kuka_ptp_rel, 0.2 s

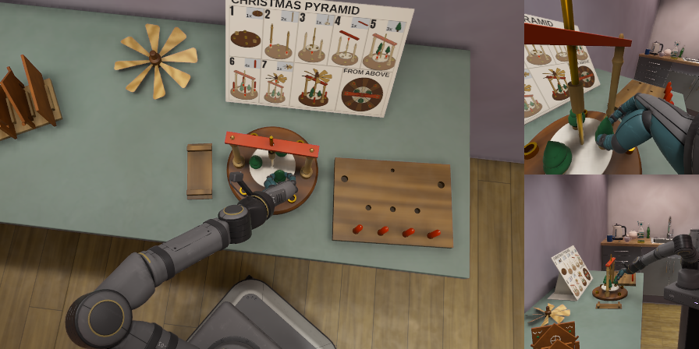R joints -19 60 -75 133 123 12 -1, 264 -394 95, 44 -45 -78, -69 -72 2, 11, tips 13 22 105, 13 54 105, 6 38 53. Torso joints 593. Base. Camera 92 -139 1192, 18 -20 -96, -76 -65 -1

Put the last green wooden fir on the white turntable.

PTP_REL {A1 -1.03, A2 -0.62, A3 0.16, A4 0.45, A5 -0.16, A6 -0.94, A7 0.36}
GRIP(0.0)
